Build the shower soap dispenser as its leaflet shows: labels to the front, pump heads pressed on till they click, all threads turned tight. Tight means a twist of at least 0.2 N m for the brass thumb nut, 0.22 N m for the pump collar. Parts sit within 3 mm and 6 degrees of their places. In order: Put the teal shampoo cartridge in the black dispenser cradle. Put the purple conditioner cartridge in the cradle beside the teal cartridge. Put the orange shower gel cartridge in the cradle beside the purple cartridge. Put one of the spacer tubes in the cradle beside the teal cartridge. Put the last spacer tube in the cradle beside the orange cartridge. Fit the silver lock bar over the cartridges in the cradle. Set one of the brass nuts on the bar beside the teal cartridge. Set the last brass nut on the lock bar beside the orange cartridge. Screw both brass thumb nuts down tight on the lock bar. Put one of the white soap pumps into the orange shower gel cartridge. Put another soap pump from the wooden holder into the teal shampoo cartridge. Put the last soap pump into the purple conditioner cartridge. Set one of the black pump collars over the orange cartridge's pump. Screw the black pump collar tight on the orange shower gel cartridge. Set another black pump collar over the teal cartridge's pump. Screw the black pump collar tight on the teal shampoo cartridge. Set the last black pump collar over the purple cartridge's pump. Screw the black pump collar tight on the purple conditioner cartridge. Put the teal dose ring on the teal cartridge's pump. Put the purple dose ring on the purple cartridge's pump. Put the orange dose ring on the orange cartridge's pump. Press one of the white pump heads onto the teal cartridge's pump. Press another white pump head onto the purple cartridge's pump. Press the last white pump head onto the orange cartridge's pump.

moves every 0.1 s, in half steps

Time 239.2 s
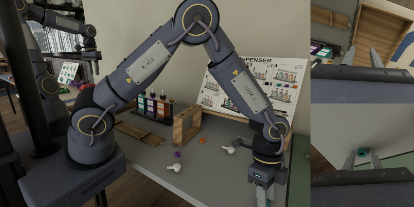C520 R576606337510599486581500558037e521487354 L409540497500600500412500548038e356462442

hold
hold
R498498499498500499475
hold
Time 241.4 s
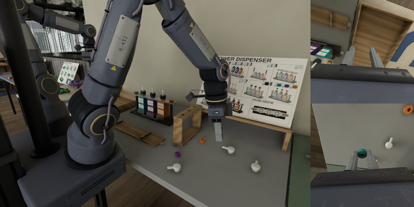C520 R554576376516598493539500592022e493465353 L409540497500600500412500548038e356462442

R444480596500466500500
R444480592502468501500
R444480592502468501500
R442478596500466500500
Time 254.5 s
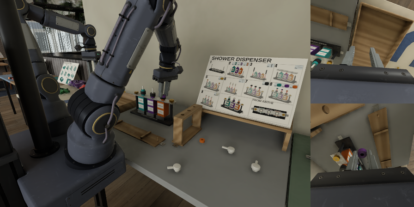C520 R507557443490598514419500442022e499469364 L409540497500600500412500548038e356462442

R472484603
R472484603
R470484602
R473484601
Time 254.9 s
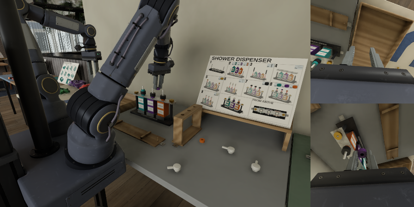C520 R501554466490598514419500442022e502475383 L409540497500600500412500548038e356462442

R472484603
R473484599
R477488583
R483490562
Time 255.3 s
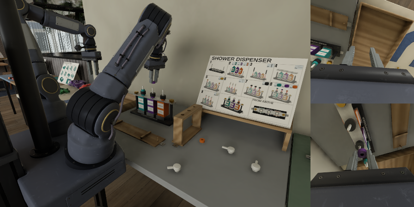C520 R496551486490598514419500442022e498483402 L409540497500600500412500548038e356462441

R491494531
R497496507
R499498497
hold
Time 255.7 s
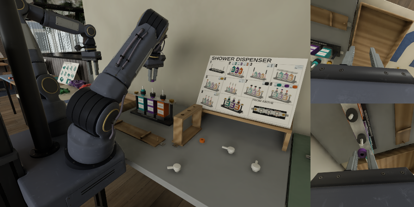C520 R494550492490598514419500442022e497485405 L409540497501600500412500548038e356462441

hold
hold
R501498498
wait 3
R501524496
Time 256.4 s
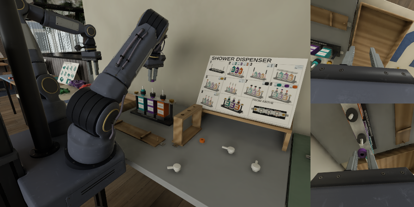C520 R494551492490598515419500442022e497485405 L409540497501600500412500548038e356462441

R501546496
R501542498
R501528498
R499518497
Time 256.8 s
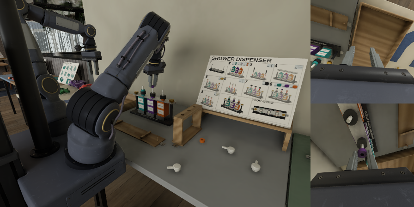C520 R494559492490598514419500442022e498487406 L409540497501600500412500548038e356462441

R499514497
hold
R501502498
hold
hold
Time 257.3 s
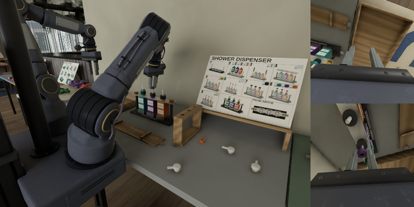C520 R494561492490598514419500442022e499487407 L409540497501600500412500548038e356462441

R499516497
R499532497
R501534496
R501522496
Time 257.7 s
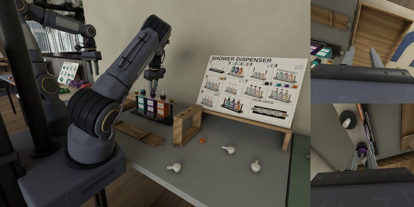C520 R494567492490598514419500442022e499489407 L409540497501600500412500548038e356462441

R499510497
R499502497
hold
hold
R499500497500500500515
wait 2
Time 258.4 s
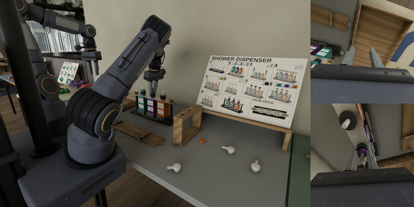C520 R494568492490598515418500442022e500489408 L409540497501600500412500548038e356462441

hold
hold
hold
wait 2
R501466498
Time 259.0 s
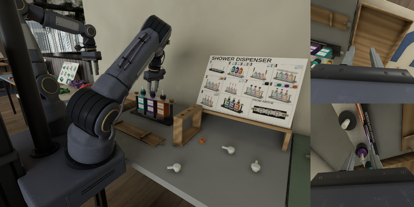C520 R494568492490598514419500442037e500489408 L409540497501600500412500548038e356462441

R502432494
R510412485500500500500
R522410470498500499500
R541430447496500499500
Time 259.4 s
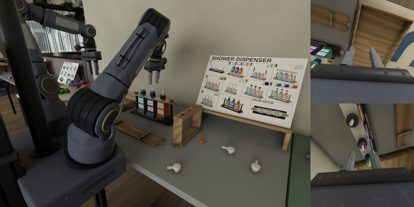C520 R497551489490599514418500442037e498484403 L409540497501600500412500548038e356462441

R555458427497500497500
R564486415495500496500
R567502414
R566514416496500499500
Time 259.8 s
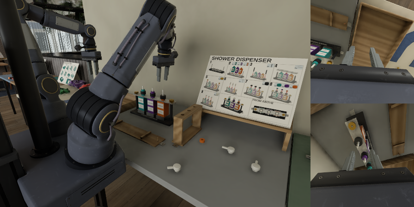C520 R510547472492599511419500442037e502478389 L409540497501600500412500548038e356462442

R567522414494500498500
R564526415494500498500
R564526415497500497500
R564526415497500497500
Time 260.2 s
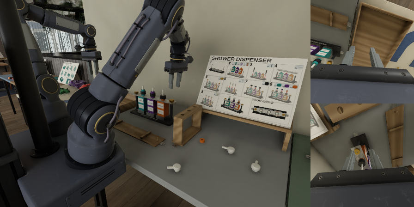C520 R523551456494599509419500442037e505475376 L409540497501600500412500548038e356462442

R563526417495500496500
R563532419
R559538422496500499500e516506463
R559546424494500498500e520510471
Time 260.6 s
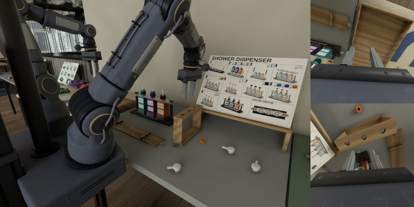C520 R537558439496600506419500442037e508475367 L409540497501600500412500548038e356462442

R557556429495500496500e519514477
R548570437497500497500
R540580447497500497500
R531590458495500496500
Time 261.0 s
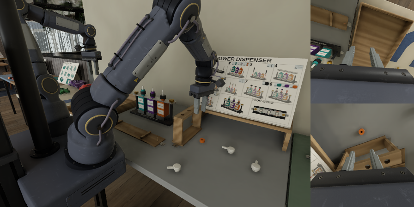C520 R549575423498600503419500442037e513479363 L409540497500600500412500548038e356462442

R521592472
R511580483497500497500
R504564491
R499534497
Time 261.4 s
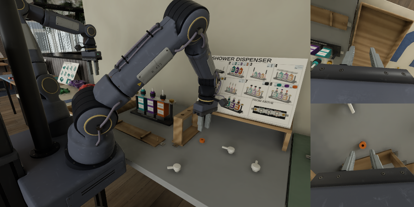C520 R553592419500600500419500442037e519485367 L409540497500600500412500548038e356462442

hold
hold
hold
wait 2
R497498501
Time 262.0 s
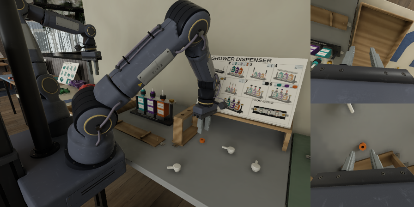C520 R553594419500600500419500442037e519486367 L409540497500600500412500548038e356462442

hold
hold
hold
R498536499
R496568499
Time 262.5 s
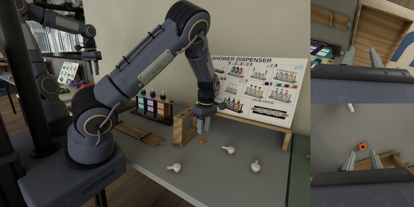C520 R553597419500600501419500442037e520487368 L409540497501600500412500548038e356462442

R497564497
R499540497
R499514497
R498502499
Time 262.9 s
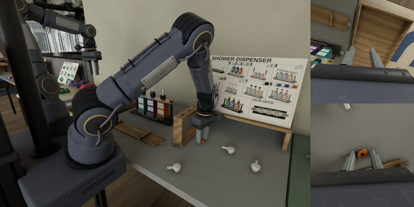C520 R552607419500600500419500442037e524492371 L409540497500600500412500548038e356462441

hold
R498498499500500500475
hold
hold
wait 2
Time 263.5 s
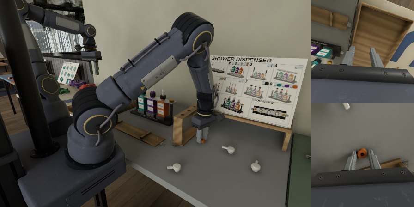C520 R552607419500600500419500442023e523492371 L409540497500600500412500548038e356462442

hold
hold
hold
R499474497
R499446497
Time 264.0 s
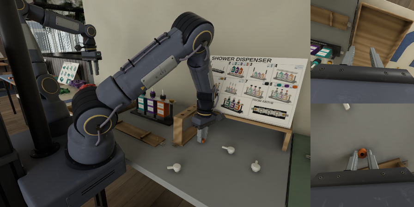C520 R552605419500600500419500442022e523491370 L409540497500600500412500548038e356462442

R498418499
R497404501
R499394504
R495390507
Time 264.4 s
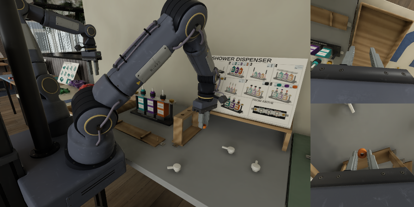C520 R552585419500600501419501442022e516482365 L409540497500600500412500548038e356462442

R486396514
R480398525
R470404540
R461414552
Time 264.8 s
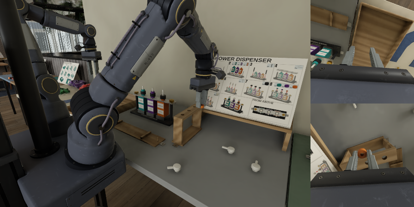C520 R549565423500600501419500442022e508475363 L409540497500600500412500548038e356462442

R452432563
R447446572
R442460581
R441472582
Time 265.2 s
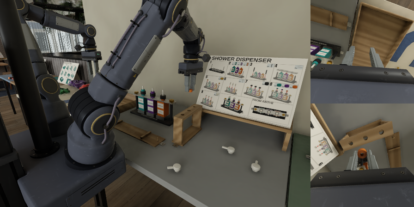C520 R539551438500600500419500442022e506474371 L409540497500600500412500548038e356462442

R438482584
R435486587500500500500
R437488587
R437490587
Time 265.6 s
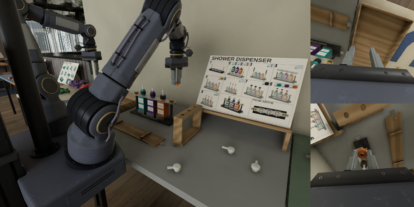C520 R523547460500600500419500442022e504477385 L409540497500600500412500548038e356462441

R438496584
R440502580
R452516565
R466526545
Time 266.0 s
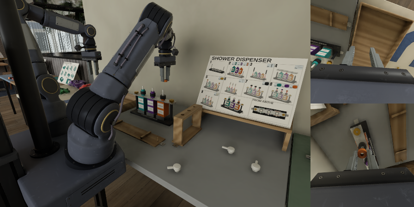C520 R511548477500600499419500442022e499482400 L409540497500600500412500548038e356462441

R484518520
hold
hold
hold
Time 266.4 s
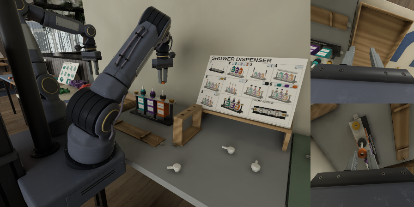C520 R509550480500600500419500442022e499484402 L409540497501600500412500548038e356462441

hold
R500500496
hold
R501500496
hold
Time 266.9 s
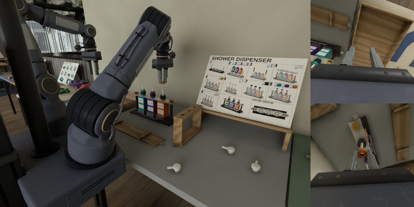C520 R509551479500600500419500442022e499484402 L409540497501600500412500548038e356462441

hold
hold
R499522497
R499544497
R501542498e515514506
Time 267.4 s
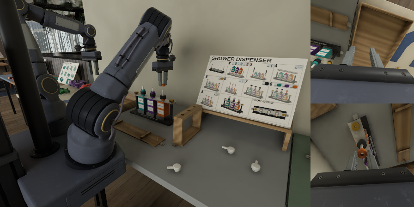C520 R509556479500600500419500442022e500485402 L409540497501600500412500548038e356462441

R501528498
R499518497
R499514497
hold
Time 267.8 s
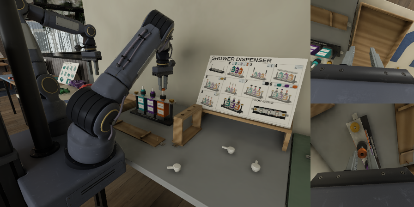C520 R509561480500600500419500442022e501486403 L409540497500600500412500548038e356462442

hold
hold
R499518497
R499534497
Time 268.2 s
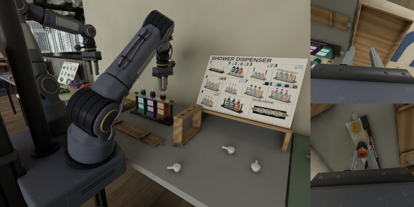C520 R509563480500600500419500442022e502487403 L409540497501600500412500548038e356462441

R501532498
R499522497
R499510497
hold
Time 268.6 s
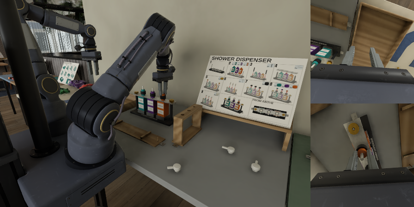C520 R509568480500600500419500442022e502488404 L409540497501600500412500548038e356461441

hold
R499500497500500500514
hold
hold
hold
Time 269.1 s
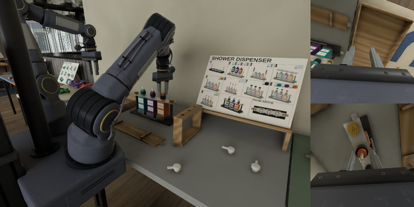C520 R509568479500600500419500442036e502488404 L409540497500600500412500548038e356462442

R501498498
hold
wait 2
R499466497
R502432494500500500504
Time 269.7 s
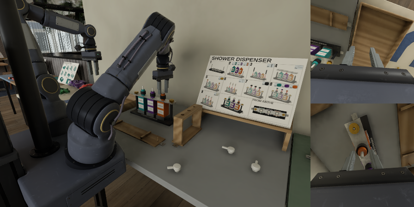C520 R509563479500600500419500442036e502487404 L409540497500600500412500548038e356462442

R511412483500496500500
R524416466498494499500
R545442442497492497500
R561480425495490496500
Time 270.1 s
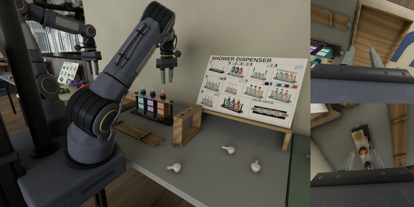C520 R517549470502600498422500438040e502481396 L409540497501600500412500548038e356462441

R566506416496490499500
R565522418496490499500
R563534419497490497500
R562540421497490497500
